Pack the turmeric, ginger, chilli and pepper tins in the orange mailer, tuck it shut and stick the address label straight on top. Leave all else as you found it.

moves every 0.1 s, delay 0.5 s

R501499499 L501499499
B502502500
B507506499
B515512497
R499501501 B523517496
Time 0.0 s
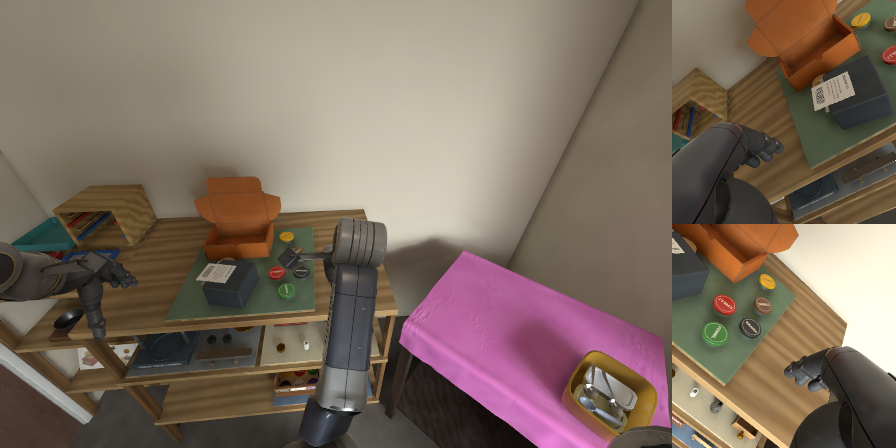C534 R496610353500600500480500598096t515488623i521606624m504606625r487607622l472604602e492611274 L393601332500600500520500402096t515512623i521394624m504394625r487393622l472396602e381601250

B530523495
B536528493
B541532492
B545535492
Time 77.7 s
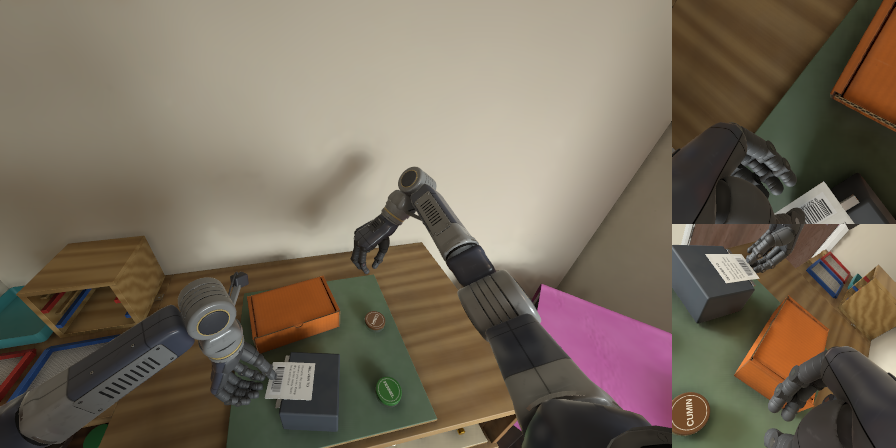C534 R519619379499600500407500463013t515533624i524560625m506561625r490540567l479539559e562587321 L461638317564577497577436497020t515470624i521435626m504435625r488435622l473433609e390598272

hold
L500498498t500495500i500506500m500505500r500505500l500505500
hold
L500498499i500506500m500505500r500505500l500505500
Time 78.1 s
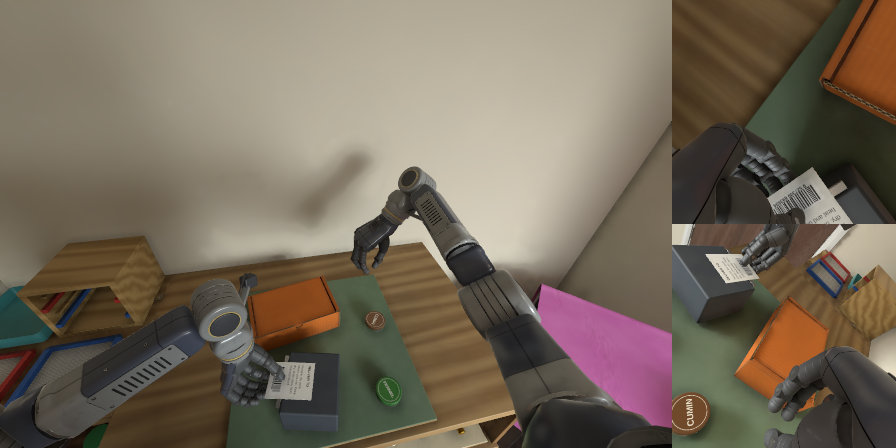C534 R519619379499600500407500463013t515533624i524560625m506561625r490540567l479539559e562587321 L465638317564577497577436497020t515470624i521435626m504435625r488435622l473433609e392598274

Lt500496500i500507500m500505500r500505500l500505500
L500498499t500496500i500506500m500505500r500505500l500505500
L500498499t500496500i500507499m500505500r500505500l500505500
L500498499t500496500m500506500r500505500l500505500
L500498499t500498499i500502499m500500499r500507500l500507500
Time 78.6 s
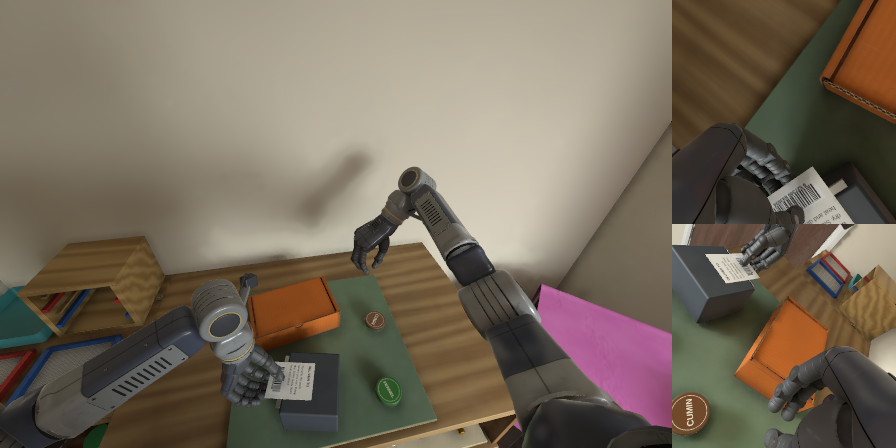C534 R519619379499600500407500463013t515533624i524560625m506561625r490540567l479539559e562587321 L465638317564577497577436497013t515467624i521440626m504439625r488439622l473437609e392598274

L501497499t500494498i499503499m500500499l500506500
L501495499t501490496i499505498m500500499
L501492499t501490496i499506497
L502489499t501491497i500507497m500502499r500501500
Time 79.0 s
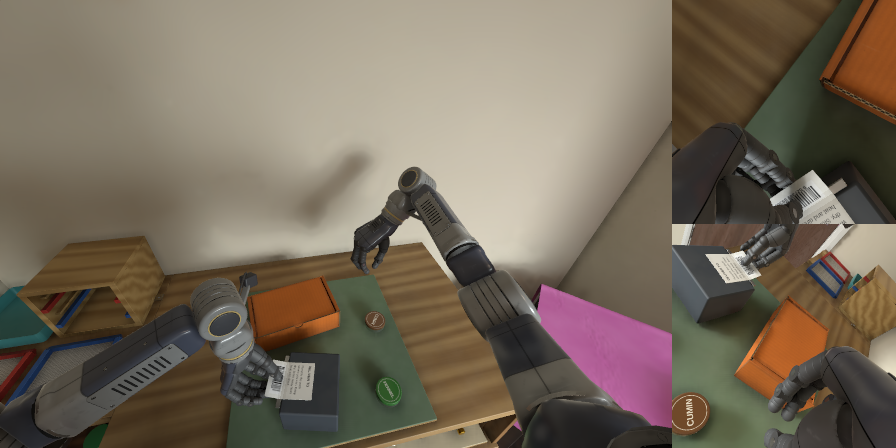C534 R519619379499600500407500463013t515533624i524560625m506561625r490540567l479539559e562587321 L465638317564577497577436497002t515463625i521447626m504445626r488445622l472442609e392598274

L504487499
L505486499m500502499e499486509
L506486498i499506498e496478510
L507484498e499481510
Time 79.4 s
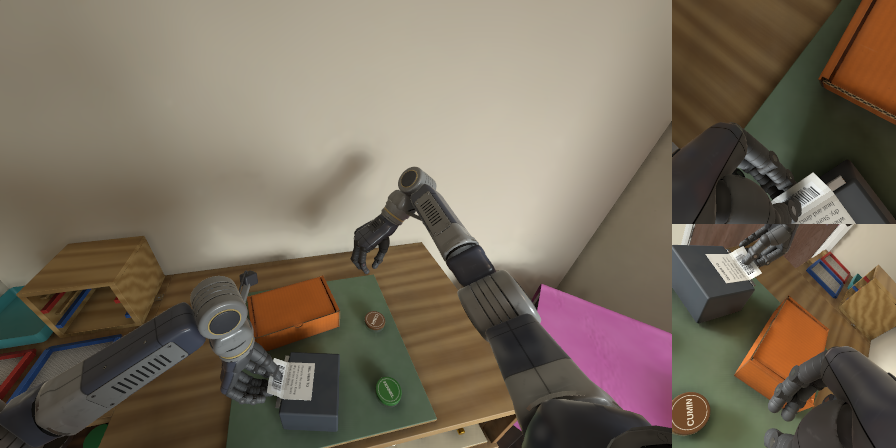C534 R519619379499600500407500463013t515533624i524560625m506561625r490540567l479539559e562587321 L465636317564577497577436497000t515461624i521448625m504446625r488451622l472449609e392598275

L507482498500500499500e502481510
L506480499e500474510
L503477502e499470509
L501477506500498500500e500472508
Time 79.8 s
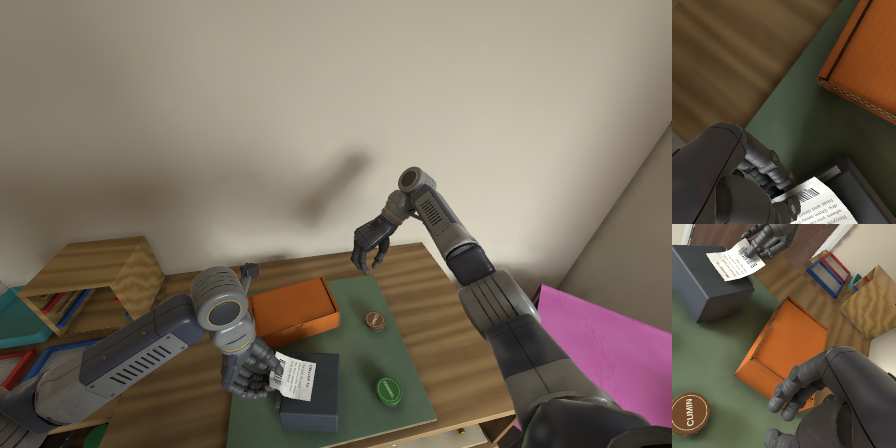C534 R519619379499600500407500463013t515533624i524560625m506561625r490540567l479539559e562587321 L467631317564577497577436497000t515460623i522449625m504447625r488452622l472450609e393594278

L498486518500495500500e504481508
L496496531500492500500e507493508
L495502539500490500500e511498510
L496504541500490500500e511498510
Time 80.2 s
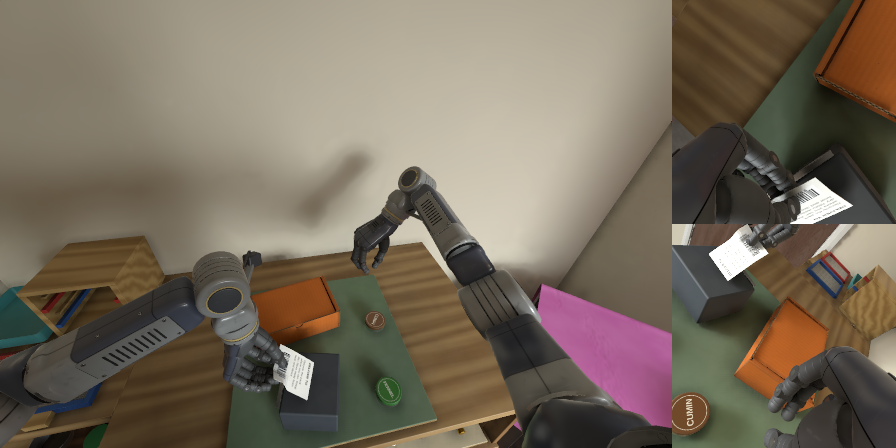C534 R519619379499600500407500463013t515533624i524560625m506561625r490540567l479539559e562587321 L470624317564577498577436497000t515460623i521449625m504447625r488452622l472450609e392584282

L496504540501489500500e513497511
L495503540501489500500e515497512
L495503541501489500500e518498513
R500499498 L495504541501489500500e520496514
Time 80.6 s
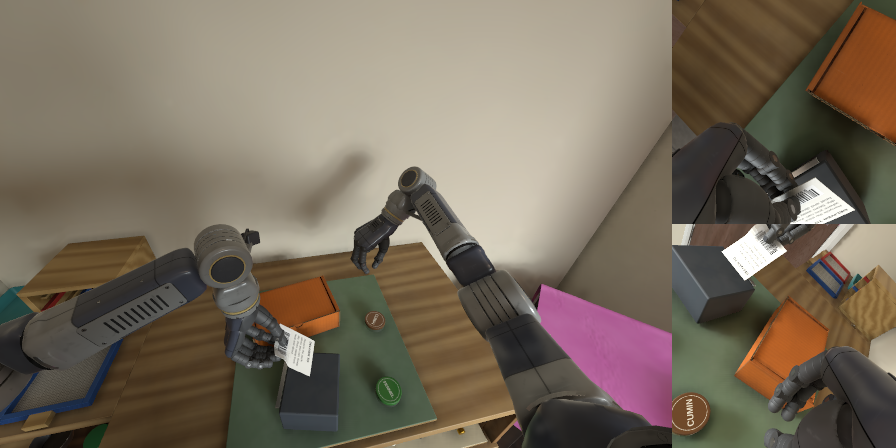C534 R519619379499600500407500463013t515533624i524560625m506561625r490540567l479539559e562587322 L469617326564577502577436503000t515460623i521449625m504447625r488452622l472450609e394575286

L495504540500489500500m500503499
L496503537500490500500
L498502522501494500500
L499500506
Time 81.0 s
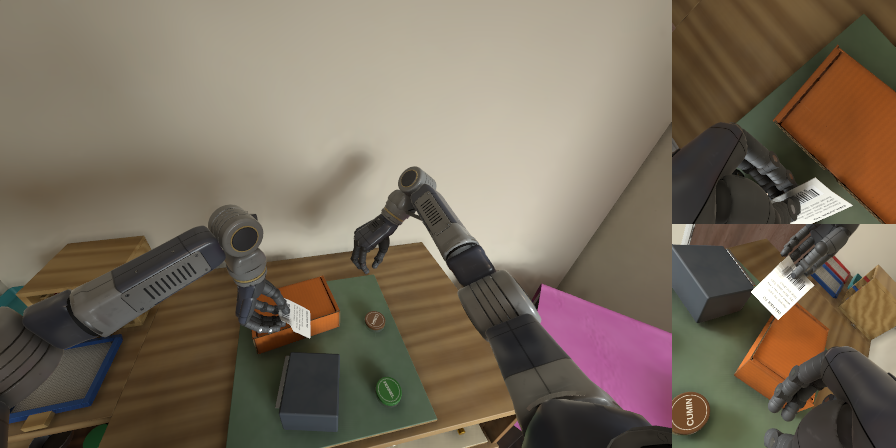C534 R519619379500600500407500463013t515533624i524560625m506561625r490540567l479539559e562587321 L467619344563577512575436515000t515460623i521449625m504447625r488452622l472450609e400574291

hold
hold
hold
hold
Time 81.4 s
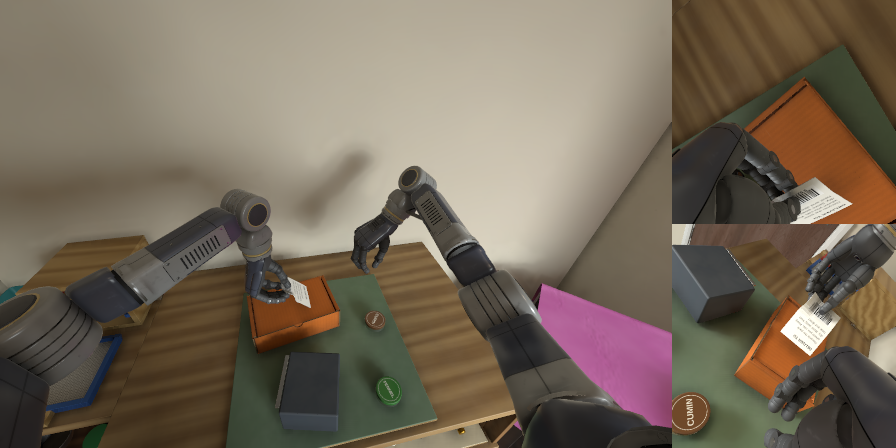C534 R519619378499600500407500463013t515533624i524560625m506561625r490540567l479539559e562587321 L465620363560577522572436527000t515460624i521449625m504447625r488452622l472450609e409572297

L500507497500497500500
L499513495500494500500
L498514494500495500500
L497511495500497500500t501492498m501503498l500501500
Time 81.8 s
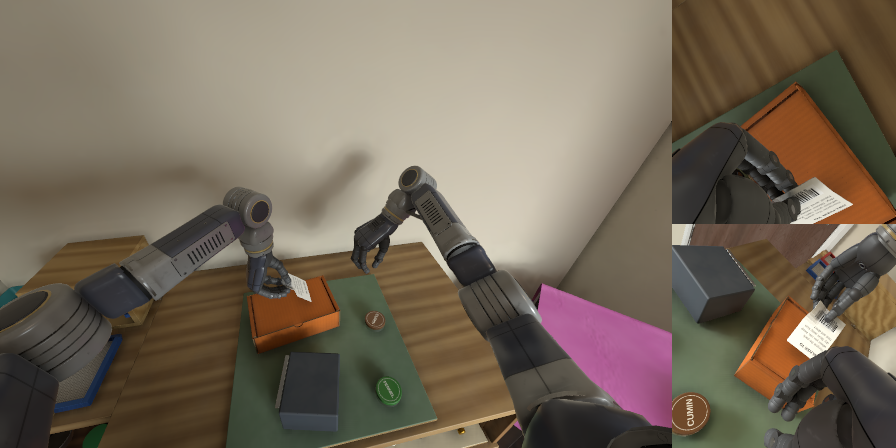C534 R519619378499600500407500463013t515533624i524560625m506561625r490540567l479539559e562587321 L465620365560577523571436528000t515460624i521449625m504447625r488452622l472450609e410572297

L496510496
L495509497
L495508497
L495508496e497502498
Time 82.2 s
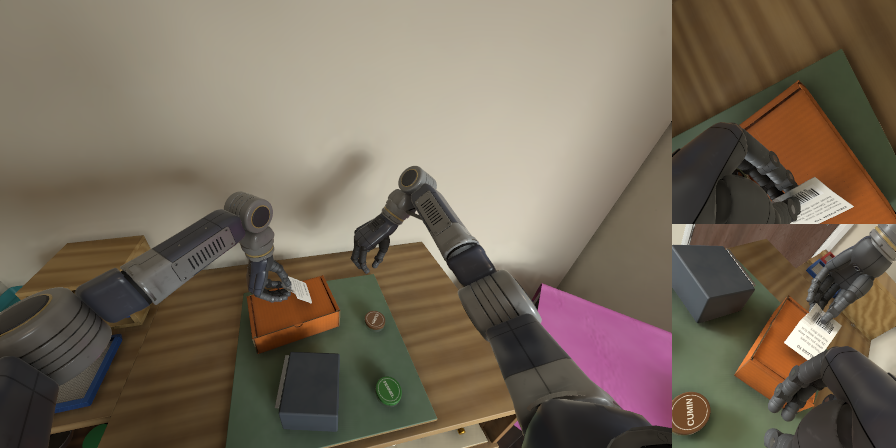C534 R519619378499600500407500463013t515533624i524560625m506561625r490540567l479539559e562587321 L465623364559577526570436531000t515460624i521449625m504447625r488452622l472450609e409574297

L495508496
L495508497
L496509497
L496509497
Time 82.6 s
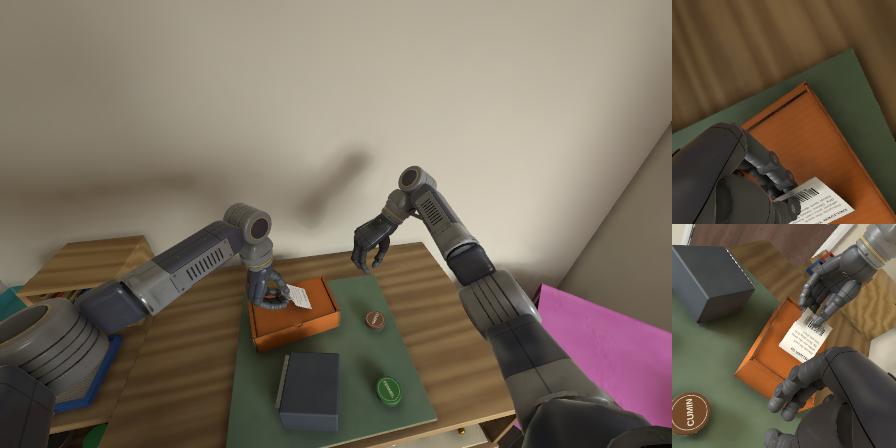C534 R519619378499600500407500463013t515533624i524560625m506561625r490540567l479539559e562587321 L463628363558577528569436533000t515460624i521449625m505447624r488452622l472451609e408577295

L496509497
L496508497
L498504498
L499501498
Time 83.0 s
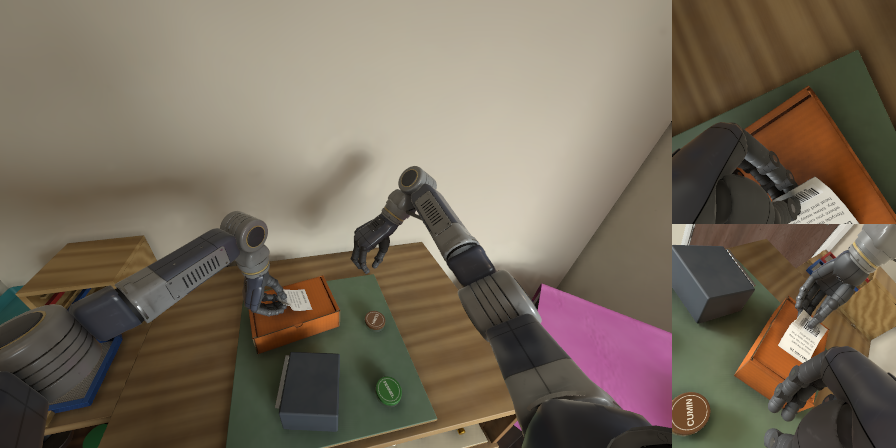C534 R519619379499600500407500463013t515533624i524560625m506561625r490540567l479539559e562587321 L461632362558577528569436533000t515460624i521449625m505447624r488452622l472451609e406579294

hold
hold
hold
hold
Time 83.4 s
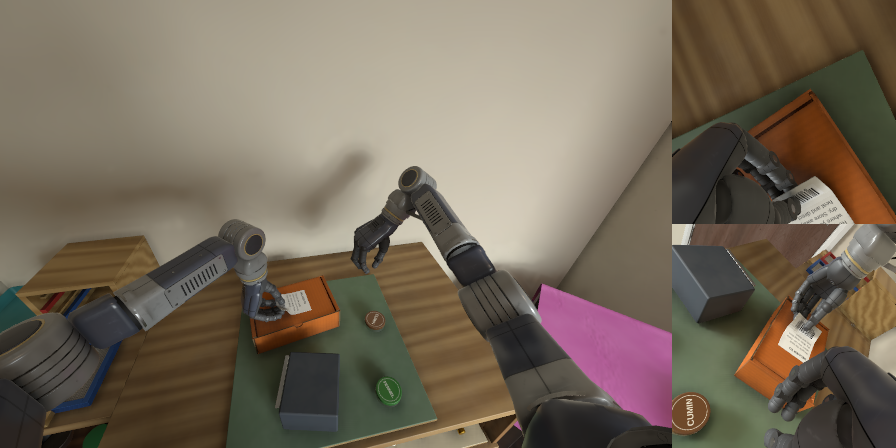C534 R519619378499600500407500463013t515533624i524560625m506561625r490540567l479539559e562587321 L460636362558577527569436533000t515460624i521449625m505447624r488452622l472451609e405581293

L499499498
hold
L499499498
hold
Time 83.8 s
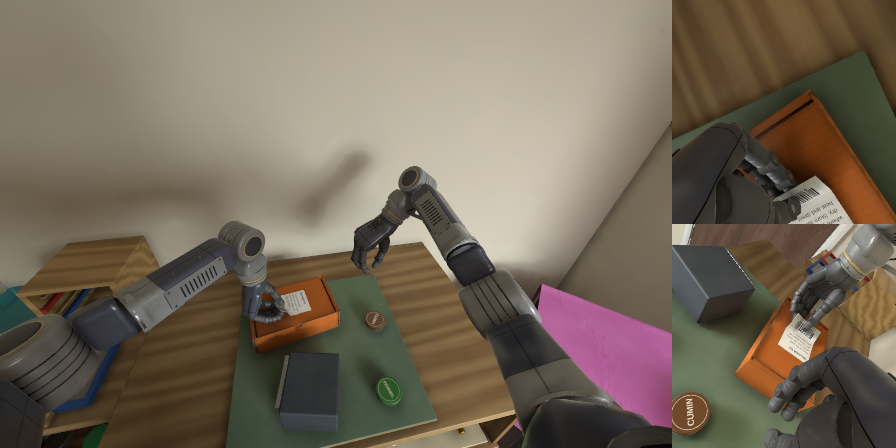C534 R519619378499600500407500463013t515533624i524560625m506561625r490540567l479539559e562587321 L459637361558577528569436533000t515460624i521449625m505447624r488452622l472451609e405581292

hold
Lt501494498r500501500
Lt500498499i500502499m500501499r500501500
L499498498t500501500i500499500m500499500r500499500l500499500
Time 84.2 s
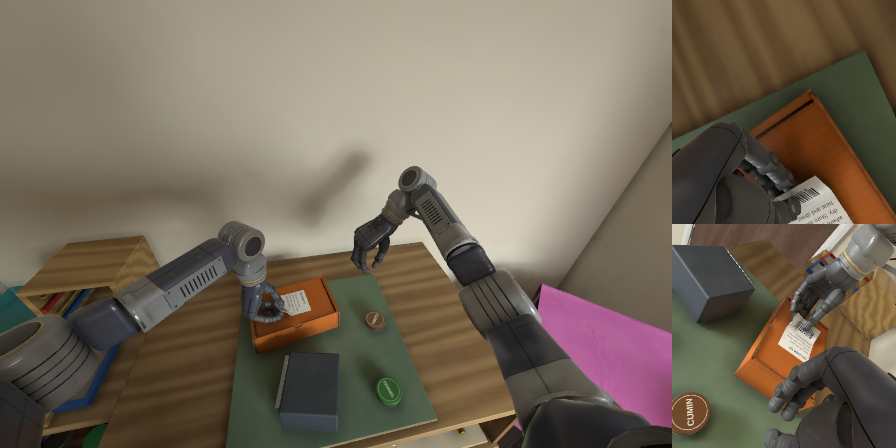C534 R519619378499600500407500463013t515533624i524560625m506561625r490540567l479539559e562587321 L459637361558577528569436533000t515460624i521449625m505447624r488452622l472451609e405581292

Lt500502500i500497500m500498500r500497500l500498500
Lt500503500i500496500m500497500r500495500l500496500
L500499499t500504500i500495500m500496500r500495500l500495500
Lt500507500i500489500m500492500r500487500l500488500
